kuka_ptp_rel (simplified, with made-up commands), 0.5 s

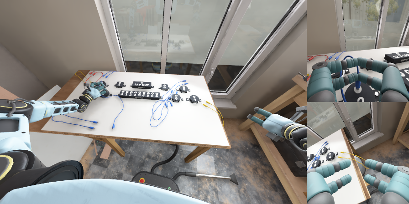R joints 114 113 -122 135 -131 45 -30, 460 -396 188, 78 0 -62, -24 -92 -30, 25, tips 19 -21 109, 19 21 109, -19 21 109, -19 -21 109. L joints 71 66 -122 65 -94 -47 -76, 615 491 97, 99 -16 -4, -16 -99 0, 0, tips 19 3 108, 19 -6 106, -19 -6 108, -19 6 108. Torso joints 695. Base. Head 12 50. Camera 127 15 590, 62 13 -77, 21 -98 0

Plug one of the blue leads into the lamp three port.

R: PTP_REL {A1 0.11, A2 -0.47, A3 -0.16, A4 -0.19, A5 -0.14, A6 0.09, A7 0.36}
R: GRIP(24.8)
L: PTP_REL {A1 -2.15, A2 -2.14, A3 0.01, A4 -3.14, A5 0.53, A6 -1.58, A7 0.91}
L: SET_ring({ring_x 0.0, ring_y -0.9, ring_z -0.5})
